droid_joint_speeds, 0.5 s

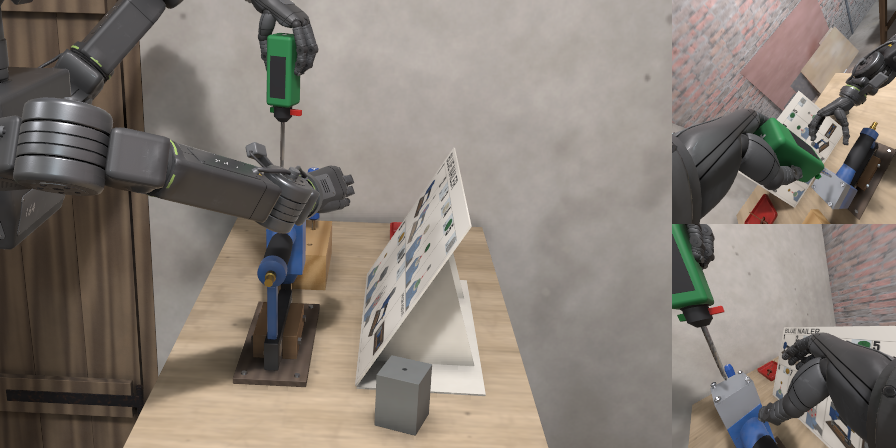R joints 113 38 -127 94 34 28 125, 545 -12 1067, -30 83 -47, 85 46 25, 68, tips 13 -1 104, 18 80 105, 4 80 105, -10 80 102, -24 81 89. L joints 142 32 -108 95 112 -69 43, 493 63 1241, -1 -4 -100, -94 34 0, 36, tips 13 -17 104, 18 -65 106, 3 -65 105, -11 -57 101, -23 -61 92. Torso joints 680. Base. Camera 661 -1251 1463, -6 94 -34, 100 7 2

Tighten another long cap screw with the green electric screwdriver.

[0.00, 0.01, 0.00, 0.01, 0.00, -0.01, 0.00, 0.15, 0.000, 0.000, 0.000, 0.000, 0.000, 0.000, 0.000, 0.000, 0.000, 0.000, 0.000, 0.000, 0.000, 0.000, 0.000, -0.09, 0.00, 0.03, -0.09, 0.07, 0.04, -0.30, 0.74, 0.000, 0.000, 0.000, 0.000, 0.000, 0.000, 0.000, 0.000, 0.000, 0.001, -0.002, 0.001, 0.000, 0.000, 0.000, 0.000, 0.000, 0.000, 0.000]
